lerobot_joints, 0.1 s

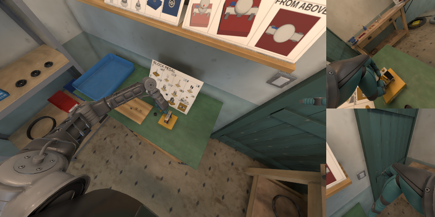R joints 113 61 -84 121 -115 98 -55, 539 -258 612, 49 29 -82, 50 -87 0, 96, tips 15 -12 123, 21 106 124, 4 106 125, -13 107 122. L joints 31 41 -39 90 85 -81 -75, 480 201 164, 1 0 -100, 18 98 0, 4, tips 17 -32 107, 18 -59 108, 6 -44 67, -10 -41 60. Torso joints 523. Base. Head 31 64. Camera 213 32 846, 38 22 -90, 51 -86 0
{"right_j1.pos": 113.2, "right_j2.pos": 60.8, "right_j3.pos": -83.7, "right_j4.pos": 120.6, "right_j5.pos": -115.5, "right_j6.pos": 98.4, "right_j7.pos": -55.4, "right_grip.pos": 100, "right_thumb_x.pos": 14.9, "right_thumb_y.pos": -12.0, "right_thumb_z.pos": 123.1, "right_index_x.pos": 21.1, "right_index_y.pos": 105.7, "right_index_z.pos": 124.2, "right_middle_x.pos": 3.9, "right_middle_y.pos": 106.3, "right_middle_z.pos": 125.3, "right_ring_x.pos": -12.5, "right_ring_y.pos": 106.7, "right_ring_z.pos": 121.6, "left_j1.pos": 30.7, "left_j2.pos": 41.2, "left_j3.pos": -39.4, "left_j4.pos": 89.6, "left_j5.pos": 85.0, "left_j6.pos": -80.6, "left_j7.pos": -74.7, "left_grip.pos": 4, "left_thumb_x.pos": 17.4, "left_thumb_y.pos": -32.3, "left_thumb_z.pos": 106.5, "left_index_x.pos": 18.1, "left_index_y.pos": -59.4, "left_index_z.pos": 107.9, "left_middle_x.pos": 6.4, "left_middle_y.pos": -43.8, "left_middle_z.pos": 67.0, "left_ring_x.pos": -9.9, "left_ring_y.pos": -41.2, "left_ring_z.pos": 59.8, "t1.pos": 522.9, "forward.pos": 0.0, "left.pos": 0.0, "turn_left.pos": 0.0, "pan.pos": 30.5, "tilt.pos": 63.9}

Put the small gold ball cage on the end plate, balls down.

{"right_j1.pos": 113.2, "right_j2.pos": 60.9, "right_j3.pos": -83.7, "right_j4.pos": 120.6, "right_j5.pos": -115.4, "right_j6.pos": 98.3, "right_j7.pos": -55.4, "right_grip.pos": 100, "right_thumb_x.pos": 14.9, "right_thumb_y.pos": -12.0, "right_thumb_z.pos": 123.1, "right_index_x.pos": 21.1, "right_index_y.pos": 105.6, "right_index_z.pos": 124.3, "right_middle_x.pos": 3.9, "right_middle_y.pos": 106.3, "right_middle_z.pos": 125.3, "right_ring_x.pos": -12.6, "right_ring_y.pos": 106.7, "right_ring_z.pos": 121.6, "left_j1.pos": 35.1, "left_j2.pos": 35.3, "left_j3.pos": -42.4, "left_j4.pos": 86.0, "left_j5.pos": 83.1, "left_j6.pos": -83.0, "left_j7.pos": -75.3, "left_grip.pos": 2, "left_thumb_x.pos": 17.5, "left_thumb_y.pos": -33.9, "left_thumb_z.pos": 105.0, "left_index_x.pos": 19.2, "left_index_y.pos": -55.6, "left_index_z.pos": 106.1, "left_middle_x.pos": 6.4, "left_middle_y.pos": -43.9, "left_middle_z.pos": 66.7, "left_ring_x.pos": -9.9, "left_ring_y.pos": -41.2, "left_ring_z.pos": 59.9, "t1.pos": 522.9, "forward.pos": 0.0, "left.pos": 0.0, "turn_left.pos": 0.0, "pan.pos": 30.5, "tilt.pos": 63.9}
